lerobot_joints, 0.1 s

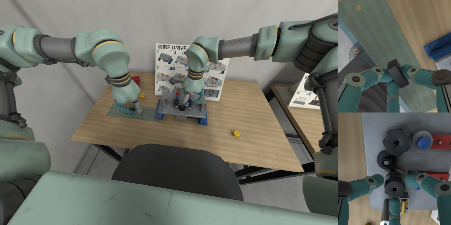R joints 109 15 -113 95 -97 84 -103, 495 -38 123, 0 0 -100, 88 -47 0, 37, tips 0 -27 146, 23 13 146, -23 14 147. L joints 108 48 -97 132 -110 105 50, 362 194 172, 0 0 -100, 100 0 0, 9, tips 0 19 146, 7 -6 143, -6 -6 143. Torso joints 314. Base. Camera 100 11 541, 60 8 -80, 14 -99 0
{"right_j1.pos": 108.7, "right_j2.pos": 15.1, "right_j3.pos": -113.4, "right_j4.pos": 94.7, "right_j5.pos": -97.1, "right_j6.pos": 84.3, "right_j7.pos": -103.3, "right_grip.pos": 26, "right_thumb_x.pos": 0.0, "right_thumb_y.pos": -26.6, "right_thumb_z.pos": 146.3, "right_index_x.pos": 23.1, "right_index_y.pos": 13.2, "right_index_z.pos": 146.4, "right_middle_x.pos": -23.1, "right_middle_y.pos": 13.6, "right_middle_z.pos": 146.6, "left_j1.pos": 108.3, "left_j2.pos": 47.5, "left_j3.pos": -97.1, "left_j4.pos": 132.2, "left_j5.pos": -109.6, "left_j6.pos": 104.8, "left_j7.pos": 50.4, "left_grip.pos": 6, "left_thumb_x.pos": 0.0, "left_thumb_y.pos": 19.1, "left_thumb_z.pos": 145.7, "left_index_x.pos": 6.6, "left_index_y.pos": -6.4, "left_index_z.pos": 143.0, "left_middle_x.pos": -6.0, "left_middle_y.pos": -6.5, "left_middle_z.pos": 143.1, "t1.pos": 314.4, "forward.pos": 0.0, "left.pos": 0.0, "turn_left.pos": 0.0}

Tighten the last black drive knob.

{"right_j1.pos": 108.6, "right_j2.pos": 15.2, "right_j3.pos": -113.2, "right_j4.pos": 94.4, "right_j5.pos": -97.0, "right_j6.pos": 84.2, "right_j7.pos": -103.7, "right_grip.pos": 21, "right_thumb_x.pos": 0.0, "right_thumb_y.pos": -22.6, "right_thumb_z.pos": 146.3, "right_index_x.pos": 19.3, "right_index_y.pos": 11.3, "right_index_z.pos": 146.4, "right_middle_x.pos": -19.1, "right_middle_y.pos": 10.6, "right_middle_z.pos": 146.6, "left_j1.pos": 108.3, "left_j2.pos": 47.5, "left_j3.pos": -97.0, "left_j4.pos": 132.1, "left_j5.pos": -109.6, "left_j6.pos": 104.9, "left_j7.pos": 50.4, "left_grip.pos": 7, "left_thumb_x.pos": 0.0, "left_thumb_y.pos": -10.8, "left_thumb_z.pos": 126.7, "left_index_x.pos": 0.5, "left_index_y.pos": 14.6, "left_index_z.pos": 132.9, "left_middle_x.pos": -0.9, "left_middle_y.pos": 14.7, "left_middle_z.pos": 133.1, "t1.pos": 314.5, "forward.pos": 0.0, "left.pos": 0.0, "turn_left.pos": 0.0}
